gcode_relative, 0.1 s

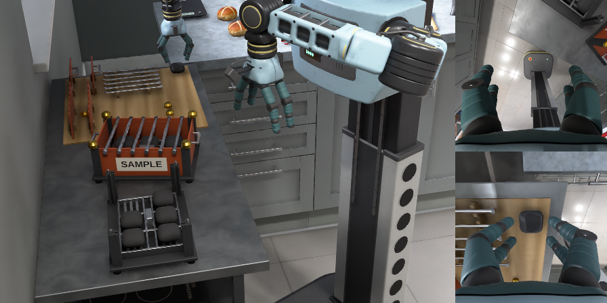R 98 -748 67, -1 0 -100, -91 42 1, 52, tips 19 -34 130, 19 34 131, -19 34 131, -19 -34 131. L 397 108 296, 0 0 -100, 0 -100 0, 112, tips 19 66 131, 19 -66 131, -19 -66 131, -19 66 131. Base. Camera 1172 1101 960, -48 -71 -51, -81 58 -4

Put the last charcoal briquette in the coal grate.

T1 G91 G1 X-0.1 Y0.3 Z-7.5 A0.0 B0.0 C0.0 S52.1
